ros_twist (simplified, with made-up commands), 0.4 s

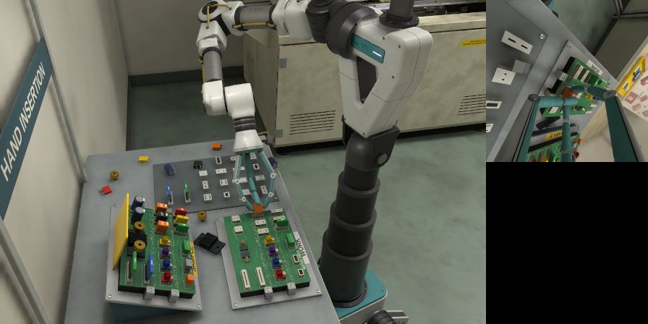R 331 -30 57, 14 60 -79, 21 76 62, 24, tips 0 18 187, 17 8 200, -17 8 200. Base. Camera 758 748 892, -35 -71 -61, -89 45 -1

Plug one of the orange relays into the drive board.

twist: {linear: {x: 0.001, y: 0.000, z: 0.005}, angular: {x: 0.00, y: 0.00, z: 0.00}}
gripper: {position: 0.013}
thumb: {thumb_x: 0.000, thumb_y: 0.007, thumb_z: -0.001}
index: {index_x: 0.006, index_y: 0.013, index_z: 0.002}
middle: {middle_x: -0.001, middle_y: 0.016, middle_z: -0.001}
cmd_vel: {linear: {x: 0.000, y: 0.000}, angular: {z: 0.000}}
